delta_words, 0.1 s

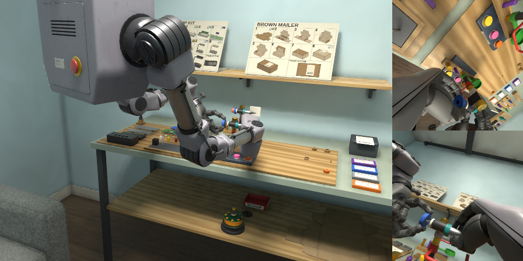R 207 417 1397, -5 43 90, 20 -88 43, 12, tips 15 32 124, 22 60 126, 5 58 125, -12 43 56, -28 40 50. L 128 417 1438, 84 0 -54, 0 -100 0, 25, tips 15 -27 124, 22 -66 125, 5 -67 125, -12 -43 56, -28 -40 51. Base. Camera 1377, 1 30 95, 100 -2 0

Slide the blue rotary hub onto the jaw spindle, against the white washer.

R left 1 tipaway 0 close 12t502516495i499489496m500492497r500500500l500499501 L right 2 down 1 near 1 close 15t502484495i499508498m500509497r500500500l500501501 B500500500
